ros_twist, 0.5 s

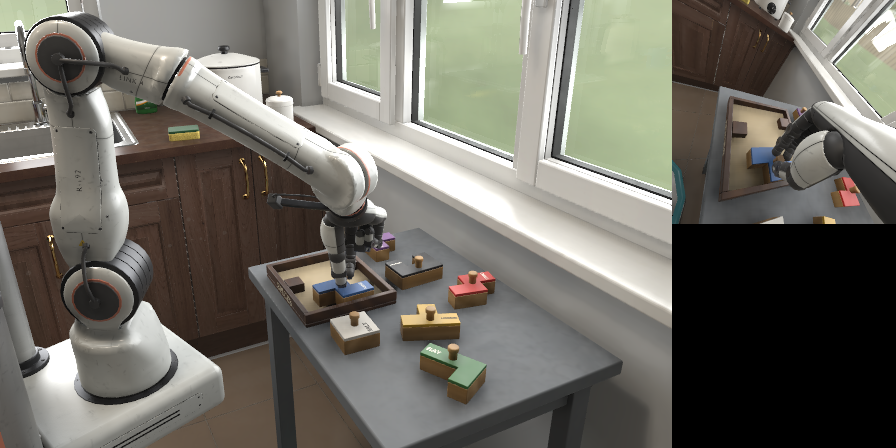R 443 -144 72, 4 6 -100, 79 61 7, 7, tips 21 49 176, 34 76 179, 9 79 178, -15 61 80, -31 59 72. Camera -263 -865 616, 64 66 -40, 71 -70 -3

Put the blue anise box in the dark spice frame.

twist: {linear: {x: 0.000, y: 0.000, z: 0.000}, angular: {x: 0.00, y: 0.00, z: 0.00}}
gripper: {position: 0.022}
thumb: {thumb_x: 0.000, thumb_y: -0.011, thumb_z: 0.001}
index: {index_x: 0.001, index_y: 0.023, index_z: -0.002}
middle: {middle_x: 0.000, middle_y: 0.016, middle_z: 0.001}
ring: {ring_x: 0.001, ring_y: -0.007, ring_z: 0.014}
little: {little_x: -0.001, little_y: -0.003, little_z: 0.008}
